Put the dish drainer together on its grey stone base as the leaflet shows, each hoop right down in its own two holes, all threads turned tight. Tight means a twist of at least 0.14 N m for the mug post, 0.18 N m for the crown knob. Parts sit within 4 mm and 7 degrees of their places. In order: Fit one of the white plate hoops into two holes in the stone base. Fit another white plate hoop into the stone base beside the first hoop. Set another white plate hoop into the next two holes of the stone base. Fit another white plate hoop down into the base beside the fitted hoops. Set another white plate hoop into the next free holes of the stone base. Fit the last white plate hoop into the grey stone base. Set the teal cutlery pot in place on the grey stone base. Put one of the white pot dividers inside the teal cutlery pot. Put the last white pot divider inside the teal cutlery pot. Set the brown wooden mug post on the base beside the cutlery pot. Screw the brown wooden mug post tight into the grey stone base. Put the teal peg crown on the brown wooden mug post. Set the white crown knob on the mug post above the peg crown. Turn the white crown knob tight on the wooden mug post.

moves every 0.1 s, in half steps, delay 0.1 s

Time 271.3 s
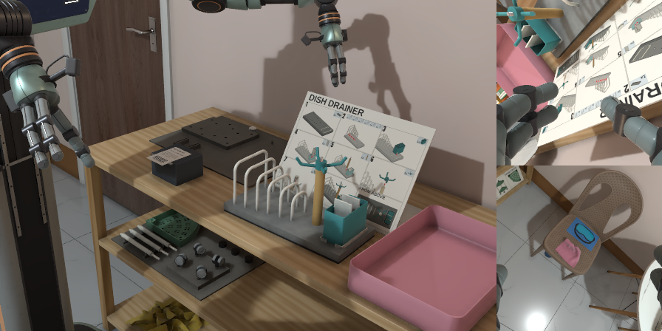C526 R432595450548576456490455411126t500425646i512574647m488574647e353608495 L560621635514589457501543590038t500528645i512473647m488473647e472568664

B493504536
B490506550
B488507560
B488507561
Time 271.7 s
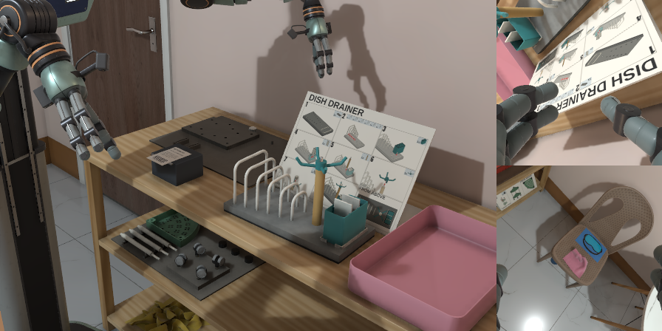C526 R445595461553576462500455411126t500425646i512574647m488574647e359608496 L551621660519589459491543590038t500528645i512473647m488473647e462567676

B489507554
B492505539
B496502522
hold
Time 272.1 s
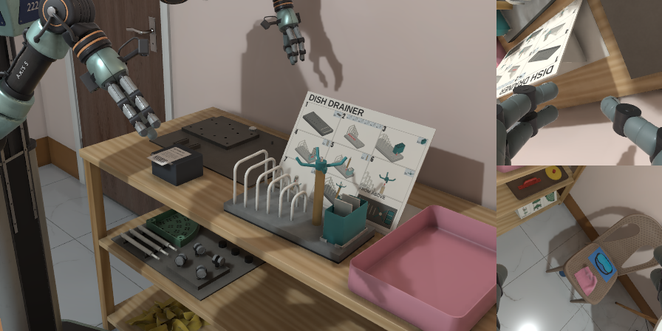C526 R458594479558575469513454412126t500425646i512574647m488574647e370608501 L535621691525589462478543587038t500528645i512473647m488473647e443568695

hold
hold
hold
hold
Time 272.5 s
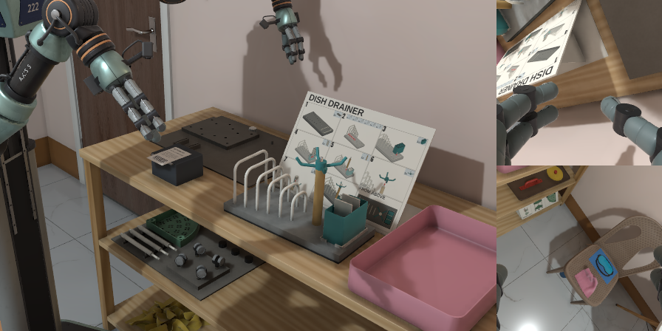C526 R459595478558576470513455412126t500425646i512574647m488574647e371608501 L535621689524589462478543588038t500528645i512473647m488473647e442568695

hold
hold
hold
hold
